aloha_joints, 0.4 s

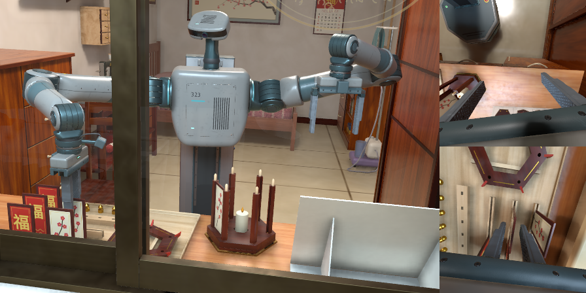R joints 103 51 -106 87 -82 85 -44, 658 -391 125, 0 0 -100, 98 -20 0, 32. L joints 132 65 -105 115 -64 103 -129, 463 378 322, 0 0 -100, 0 100 0, 128. Torso joints 640. Base. Camera 1818 -69 655, -96 6 -28, 5 100 4
[2.306, 1.127, -1.836, 2.014, -1.118, 1.801, -2.243, 1.00, 1.796, 0.890, -1.850, 1.514, -1.427, 1.476, -0.773, 0.25, 0.640, 0.000, 0.000, 0.000]

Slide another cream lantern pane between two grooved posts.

[2.306, 1.127, -1.836, 2.014, -1.118, 1.801, -2.243, 1.00, 1.796, 0.890, -1.850, 1.513, -1.426, 1.477, -0.773, 0.00, 0.640, 0.000, 0.000, 0.000]
